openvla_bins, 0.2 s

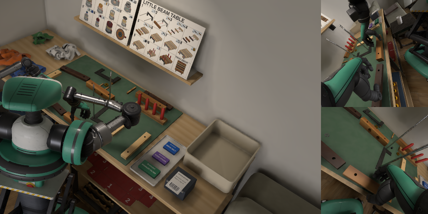R -466 58 1824, -27 82 50, 55 -29 78, 54, tips 15 12 124, 21 81 125, 4 82 125, -12 82 122, -28 84 109. L -653 -64 1865, -14 73 67, -96 -26 8, 26, tips 16 -18 106, 16 -76 108, 6 -43 74, -10 -40 66, -21 -39 60. Base. Camera 2232, 14 -73 -67

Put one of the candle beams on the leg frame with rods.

128 132 134 127 127 129 144 128 128 128 128 128 128 128 128 128 128 128 128 128 128 128 128 128 128 128 128 128 71 128 128 128 128 128 128 128 128 128 128 128 128 128 128 128 128 128 128
